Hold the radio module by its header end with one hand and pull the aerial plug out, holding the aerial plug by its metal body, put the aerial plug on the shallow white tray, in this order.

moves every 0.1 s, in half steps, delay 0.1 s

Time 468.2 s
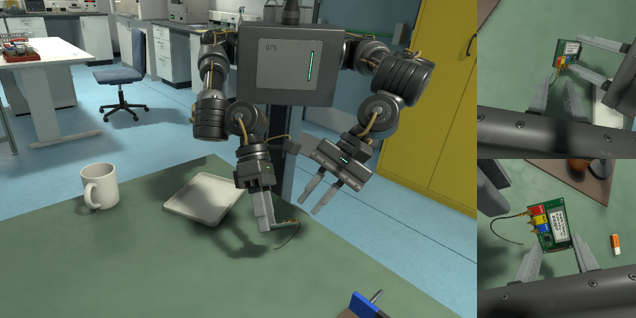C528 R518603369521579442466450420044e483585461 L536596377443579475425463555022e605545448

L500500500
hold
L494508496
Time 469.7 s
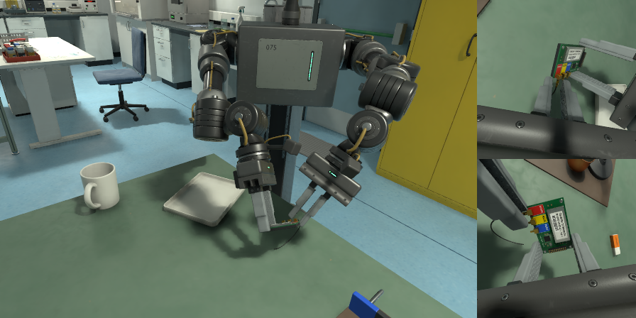C528 R518603369521579442466450420044e483585461 L531602375443578474425463555006e597547448

hold
hold
L503502505
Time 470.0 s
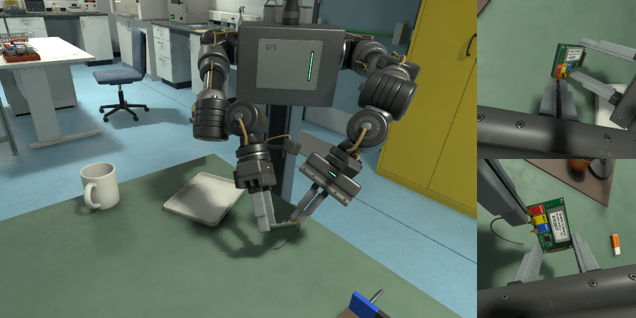C528 R518603369521579442466450420044e483585461 L531602375443578474425463555003e597547448

L504504509
L505508511
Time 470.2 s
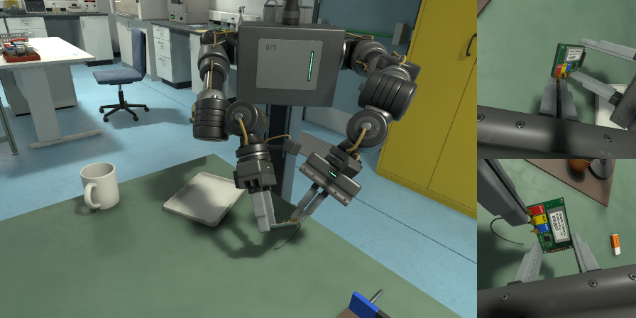C528 R518603369521579442467450420044e483585461 L531602375443578474425463555003e598548448

L506508513
L506510517502502499500
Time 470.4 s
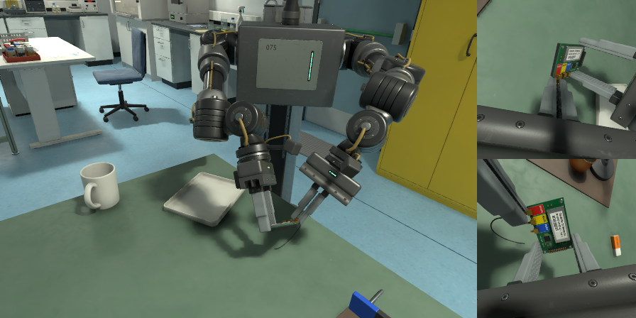C528 R518603369522579442467450420044e483585461 L532602376442577474425463555003e601549448

L506510517
L506508513
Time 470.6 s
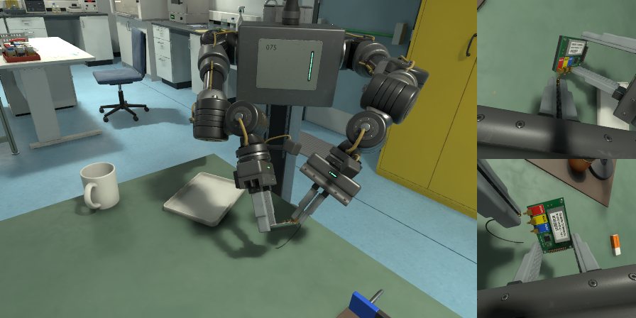C528 R518603369521579442466450420044e483585461 L532603377443578474425463555003e604550448

L506506513
hold
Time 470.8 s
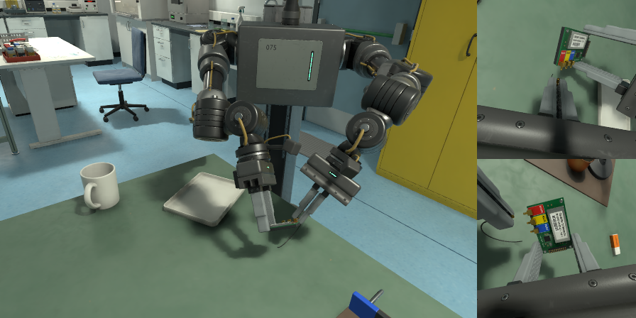C528 R518603369521579442466450420044e483585461 L533604379443578475425463555003e606552448

hold
hold
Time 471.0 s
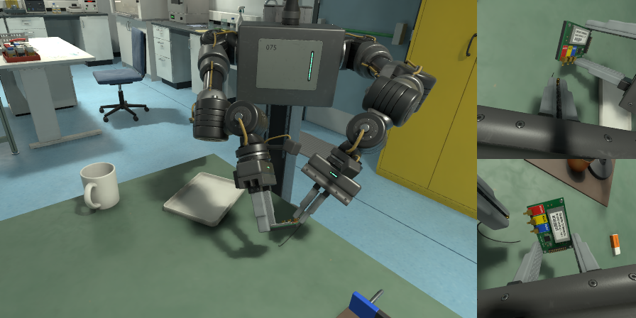C528 R518603369521579442466450420044e483585461 L534605380443578475425463555003e608553448

L498500501
hold
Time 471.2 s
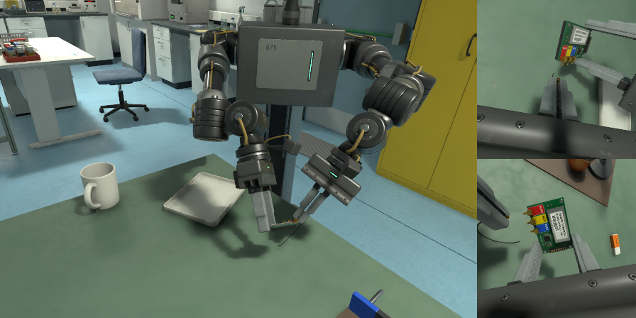C528 R518603369521579442466450420044e483585461 L534605380443578475425463555003e608553448

hold
L498500501
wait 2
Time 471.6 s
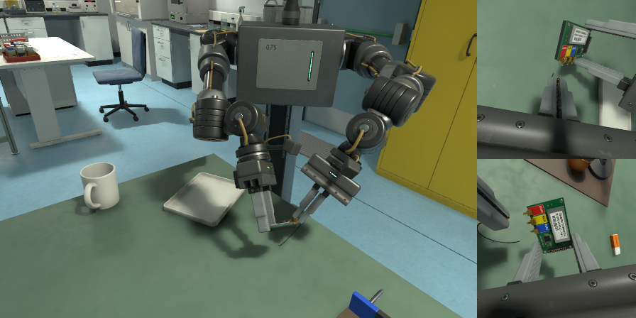C528 R518603369521579442466450420044e483585461 L533605380442578475425463555003e608553448

hold
R495504503504504500500
R487508506510508502500
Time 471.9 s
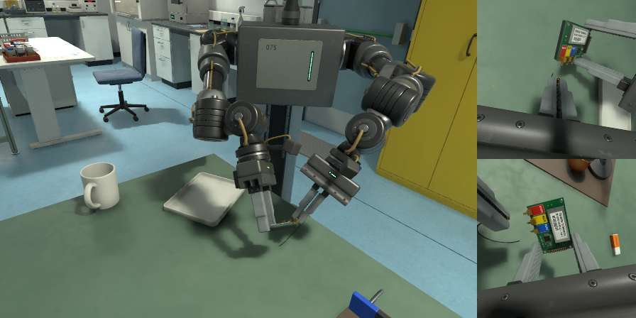C528 R518603369521579442466450420044e483585461 L533605380443578475425463555003e608553448

R481512512517510503500
R476516514523514502500
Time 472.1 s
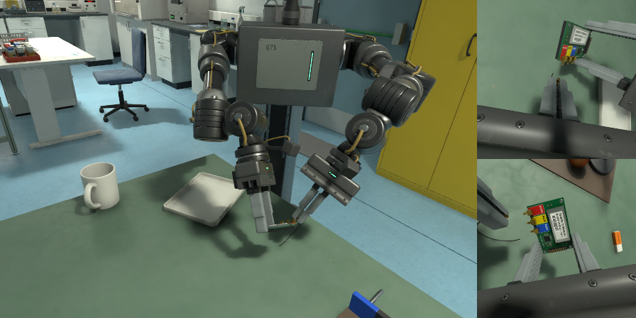C528 R517604370519581444464452420044e483585461 L533605380443578475425463555003e608553448

R471518519529516504500
R468520520531518505500
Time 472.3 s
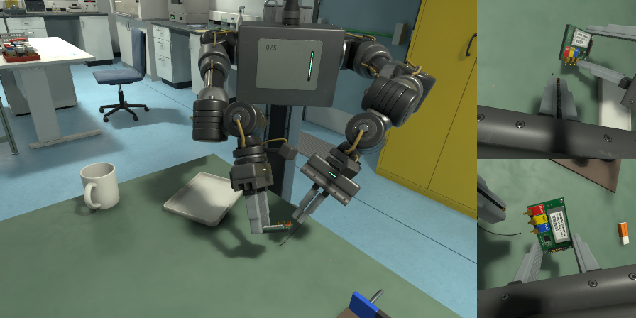C528 R514606371516585450461459418044e484582460 L533605380443578475425463555003e608553448

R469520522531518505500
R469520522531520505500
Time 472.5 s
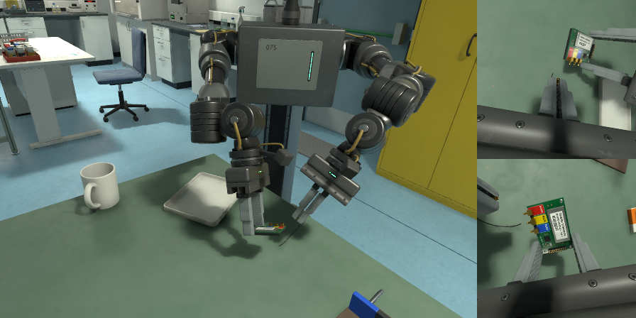C528 R511608373512590459456468416044e485578459 L533605380443578475425463555003e608553448

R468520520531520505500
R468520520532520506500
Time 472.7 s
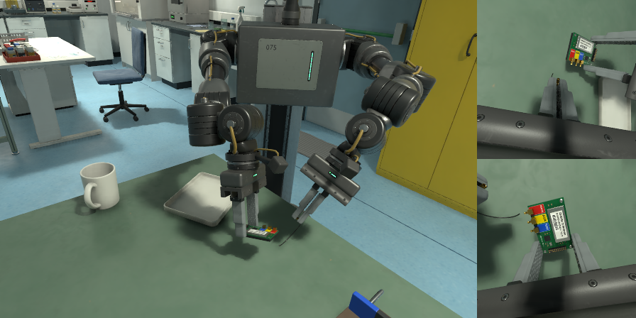C528 R507610375508595469450477416044e485574458 L533605380443578475425463555003e608553448

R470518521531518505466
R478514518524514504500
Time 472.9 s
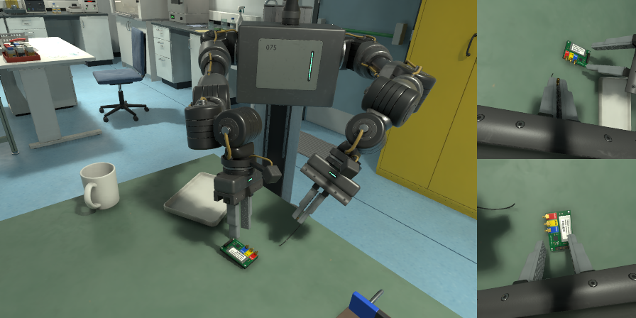C528 R504613377504598480445486418034e484568456 L533605380443578475425463555003e608553448

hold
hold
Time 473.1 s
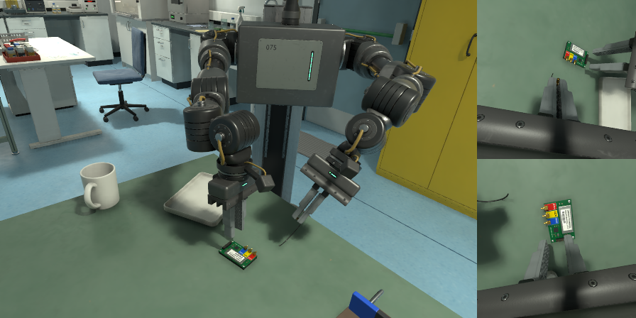C528 R501614380502599490440493420017e484564455 L533605380443578475425463555003e608553448

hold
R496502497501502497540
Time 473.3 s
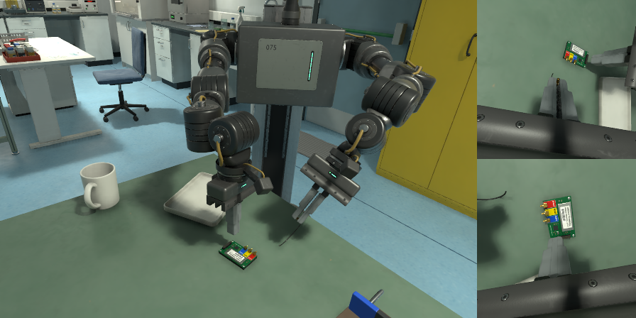C528 R501614380502600491440494421000e484563455 L533605380443578475425463555003e608553448

R495502494501504493540
R494502492500506491540
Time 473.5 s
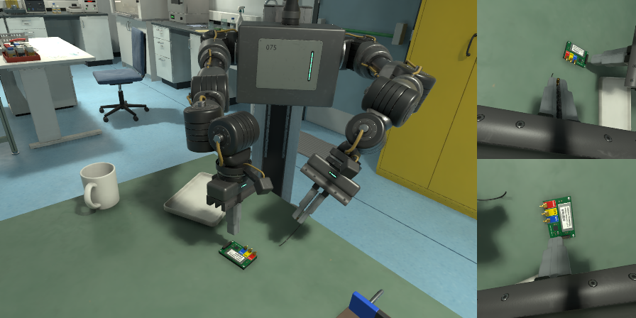C528 R501615380503600491439494421000e483563455 L533605380442578475425463555003e608553448

R493504490499506489540
R494508492500504491538
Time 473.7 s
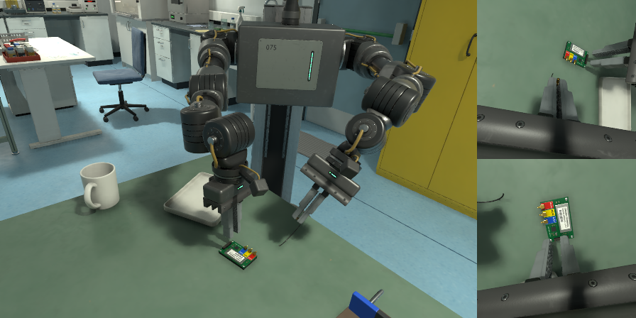C528 R500615379506599491437497422020e482562455 L533605380443578475425463555003e608553448

R495510494501504493500
R498512496
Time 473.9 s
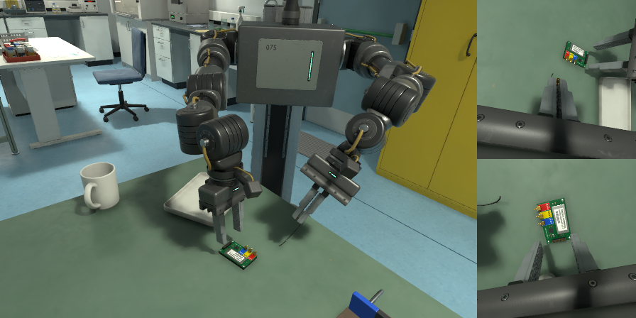C528 R499616378509599491436499423049e481562455 L533605380443578475425463555003e608553448

R498514496
R500518500
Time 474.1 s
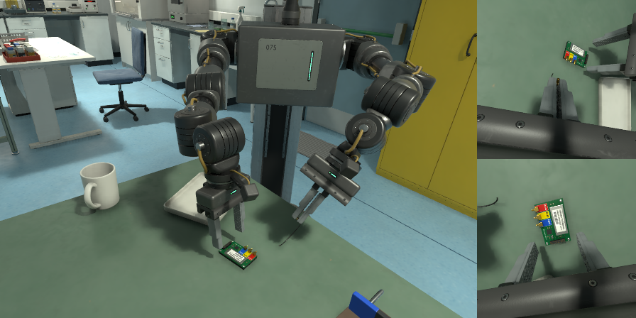C528 R499617377511599491435500424058e481562455 L533605380443578475425463555003e608553448

R500518500
R500518500
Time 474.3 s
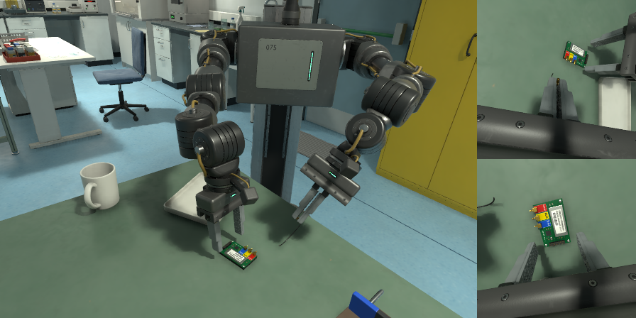C528 R499619377511599491435500424058e481563455 L533605380443578475425463555003e608553448

R500518500
R500518500
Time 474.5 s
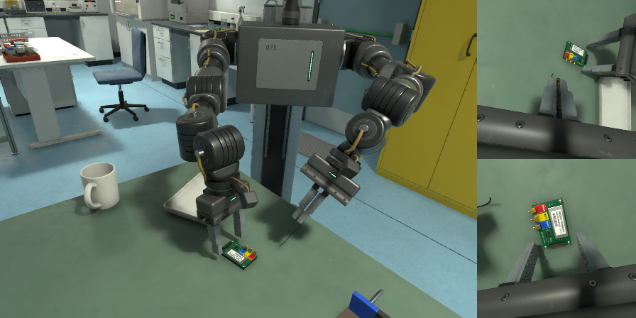C528 R499621377511599491435500424058e481564455 L533605380443578475425463555003e608553448

R500514500
R500508500
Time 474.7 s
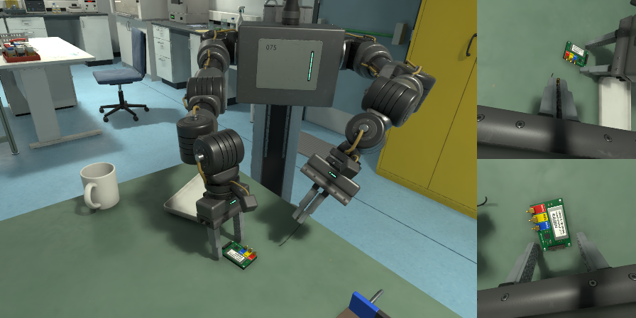C528 R499623377511599491435500424058e481564455 L533605380443578475425463555003e608553448

hold
hold
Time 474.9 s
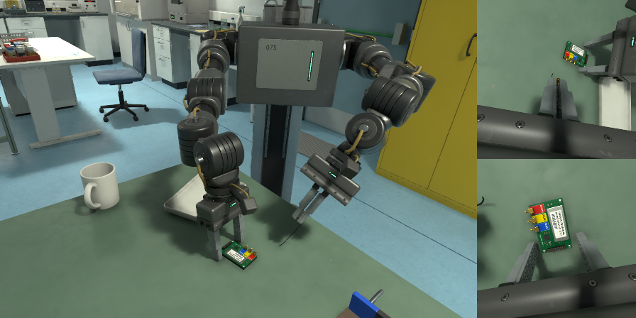C528 R499624377511599491435500424058e481565455 L533605380443578475425463555003e608553448

R500500500500500500460
R500500500500500500460
R501498502500500500460
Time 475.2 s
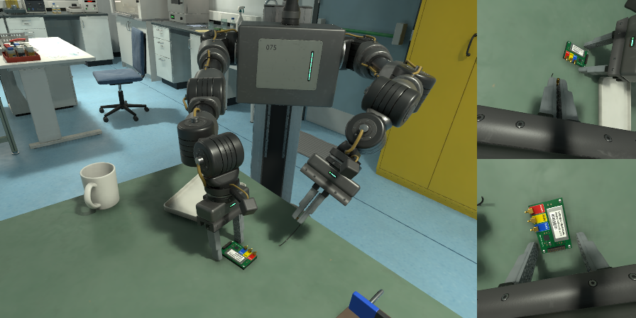C528 R499624377511599491435500424058e481565455 L533605380443578475425463555003e608553448

R501498502500500500460
R500500500500500500490
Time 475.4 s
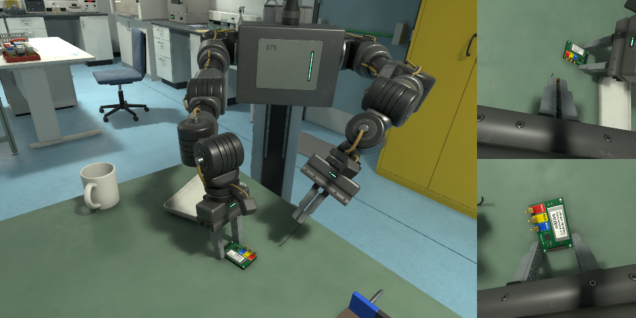C528 R499624377511599491435500424044e481565455 L533605380443578475425463555003e608553448

R500500500500500500490
R500500500500500500490
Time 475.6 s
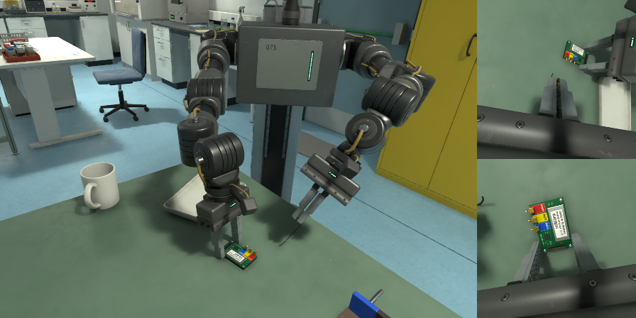C528 R499624377511599491435500424044e481565455 L533605380443578475425463555003e608553448

hold
hold
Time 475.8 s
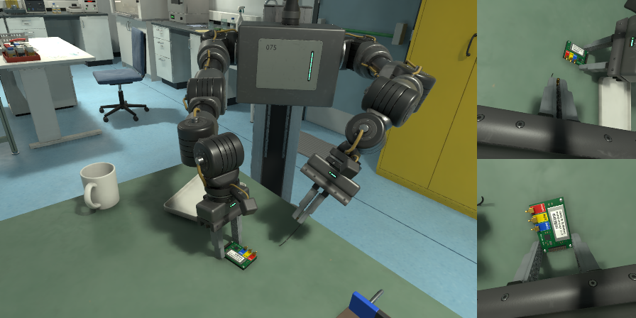C528 R499624377511599491435500424044e481565455 L533605380443578475425463555003e608553448

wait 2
R499488503
R499478507
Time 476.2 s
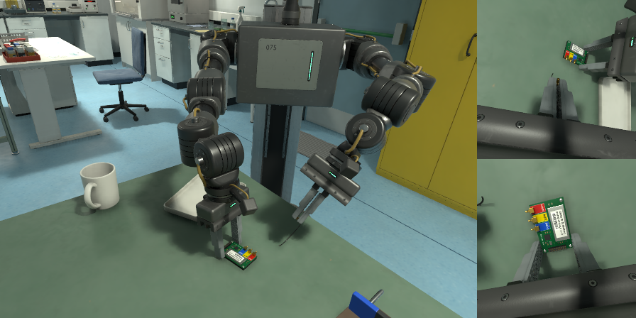C528 R499624377511599491435500424044e481565455 L533605380443578475425463555003e608553448

R497480517
R495492525
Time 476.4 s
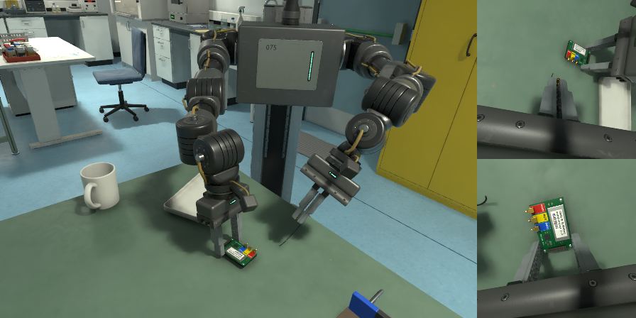C528 R499622378510599491435500424044e481565455 L533605380442578475425463555003e608553448

R493504521
R495512513
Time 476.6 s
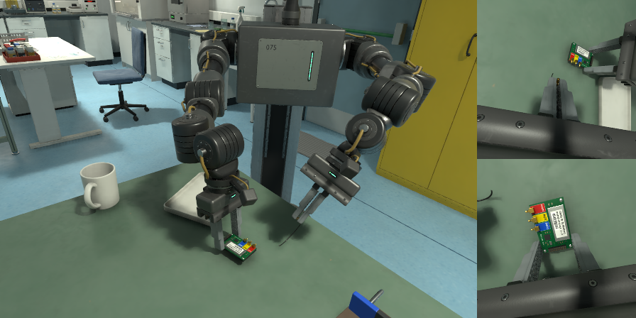C528 R499621380510599491435500424044e480568456 L533605380442578475425463555003e608553448

R499516507
R499514503
